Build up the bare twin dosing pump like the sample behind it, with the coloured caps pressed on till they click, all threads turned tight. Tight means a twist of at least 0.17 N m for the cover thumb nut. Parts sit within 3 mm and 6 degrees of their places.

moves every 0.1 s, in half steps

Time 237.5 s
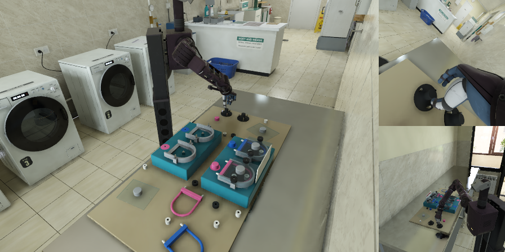C533 R550653545500600500554500584036t513515604i520563606m505564605r492534556l482533550e495567503

R497542503501500502500
R501524502i500494500m500495500
R501510502t500504500i500494500m500494500
Rt500504500i500494500m500494500
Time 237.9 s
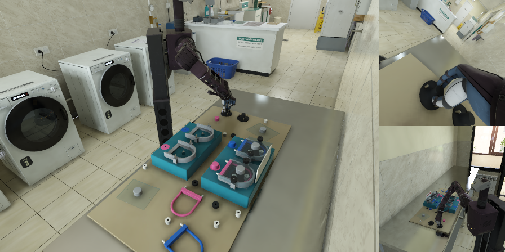C533 R550660545500600500553500584024t513520604i520556606m505558606r492534556l482533550e497570503

Rt500504500i500493500m500494500
Rt500504500i500493500m500494500
Rt499500500i500497499m500499499
Rt500507498i499496498m500498498r500500499l500500499
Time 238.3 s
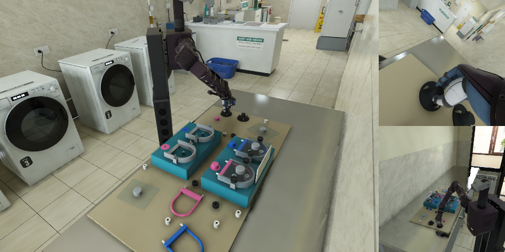C533 R550660545500600500554500584018t513521605i520551606m505553606r492534556l482533550e497570503

Rt501513496i499495497m500496497r500500497l500500498
Rt502517495i499493497m500494497
Rt502515496l501500498
Ri498492498m500493498r500500498l501500498
